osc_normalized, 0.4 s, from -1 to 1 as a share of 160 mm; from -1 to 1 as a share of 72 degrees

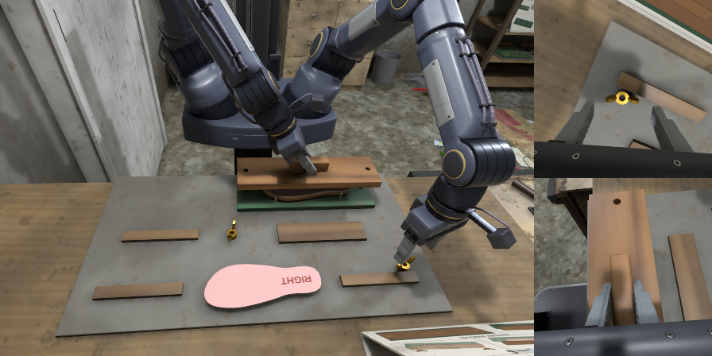R 373 90 112, 1 57 -82, 100 -1 0, 24. L 597 264 80, 0 0 -100, 34 -94 0, 70. Base. Camera 900 -87 578, -72 11 -69, 10 99 6

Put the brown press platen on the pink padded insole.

[-0.002, -0.004, -0.100, 0.000, 0.000, 0.000, 0.78, 0.000, 0.000, 0.000, 0.000, 0.000, 0.000, -0.27, 0.000, 0.000, 0.000]
